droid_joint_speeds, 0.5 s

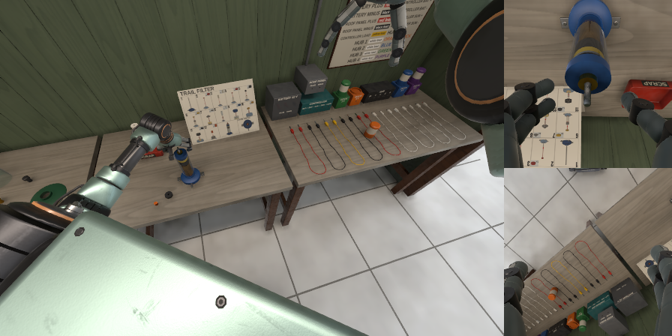R joints 112 -20 5 8 -115 -68, 623 -19 670, 0 0 -100, 0 100 0, 126, tips 0 -75 146, 12 74 147, -12 74 147. L joints 6 43 90 30 -75 -55, 526 535 230, 35 23 -91, -55 83 -1, 71, tips 0 45 146, 12 -43 147, -12 -43 147. Torso joints 894. Base. Camera 123 29 865, 54 21 -81, 37 -93 0

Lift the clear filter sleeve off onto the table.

[-0.01, 0.00, 0.01, 0.00, -0.01, 0.00, 0.00, 0.000, 0.000, 0.000, 0.000, 0.000, 0.000, 0.000, 0.000, 0.000, 0.02, -0.18, -0.26, -0.14, 0.22, -0.13, 0.43, 0.000, 0.000, 0.000, 0.000, 0.000, 0.000, 0.000, 0.000, 0.000, 0.000, 0.000, 0.000, 0.000]
